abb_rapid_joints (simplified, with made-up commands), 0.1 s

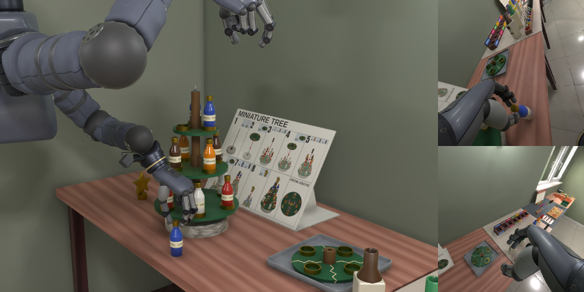R joints 106 73 -64 120 -104 103 -86, 476 -337 1334, 31 29 -90, 69 -72 0, 43, tips 14 18 124, 24 75 125, 6 76 125, -10 40 66, -22 39 60. L joints 39 16 -79 107 17 -70 45, 398 -89 873, 0 0 -100, -75 66 0, 19, tips 15 -28 124, 24 -63 125, 6 -62 125, -10 -40 66, -21 -39 59. Torso joints 788. Base. Camera 34 -1324 1409, 35 90 -26, 93 -36 0
T_ROB_R: MoveAbsJ [106.3,72.5,-63.7,119.9,-104.4,102.8,-85.5], v10, fine, tool0;
T_ROB_R: g_MoveTo 42.5;
T_ROB_R: Set_thumb [14.5,17.9,124.0];
T_ROB_R: Set_index [24.0,75.3,125.0];
T_ROB_R: Set_middle [6.1,75.6,125.5];
T_ROB_R: Set_ring [-9.6,40.2,65.7];
T_ROB_R: Set_little [-21.7,38.7,59.5];
T_ROB_L: MoveAbsJ [39.5,15.9,-79.3,107.2,16.5,-70.1,44.8], v10, fine, tool0;
T_ROB_L: g_MoveTo 19.1;
T_ROB_L: Set_thumb [15.5,-28.2,123.9];
T_ROB_L: Set_index [23.6,-63.0,125.1];
T_ROB_L: Set_middle [6.0,-61.6,125.4];
T_ROB_L: Set_ring [-9.8,-40.1,65.8];
T_ROB_L: Set_little [-21.4,-39.1,59.4];
Set_torso [788.0];
Set_base [0.0,0.0,0.0];

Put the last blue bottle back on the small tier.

T_ROB_R: g_MoveTo 42.6;
T_ROB_R: Set_thumb [14.6,17.9,124.0];
T_ROB_R: Set_index [24.0,74.9,125.0];
T_ROB_R: Set_middle [6.0,76.0,125.1];
T_ROB_R: Set_ring [-9.7,40.3,64.8];
T_ROB_R: Set_little [-21.5,38.7,59.5];
T_ROB_L: MoveAbsJ [39.3,16.0,-79.4,107.2,16.3,-69.9,44.8], v20, fine, tool0;
T_ROB_L: g_MoveTo 12.4;
T_ROB_L: Set_thumb [15.0,-31.2,123.9];
T_ROB_L: Set_index [23.6,-59.0,125.1];
T_ROB_L: Set_middle [6.0,-56.6,125.4];
T_ROB_L: Set_ring [-9.9,-40.4,65.7];
T_ROB_L: Set_little [-20.7,-38.8,59.5];
